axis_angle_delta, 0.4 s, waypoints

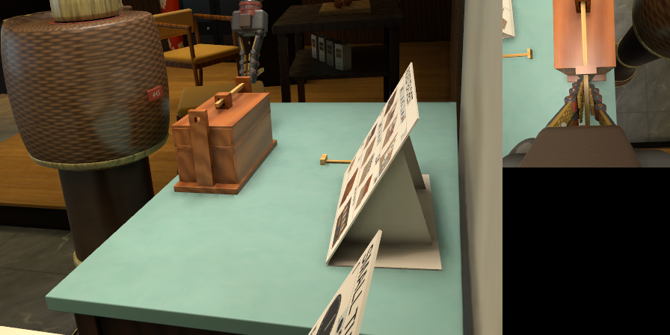R 316 294 970, 4 -36 -93, -99 -13 0, 9. Base. Camera 1029 -1159 1313, -42 84 -35, 90 42 -9

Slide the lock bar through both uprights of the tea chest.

position: 0.1 0.0 0.0; rotation: -0.91 -0.40 -0.09 0.2; gripper: 2.0
base: 0.0 0.0 0.0
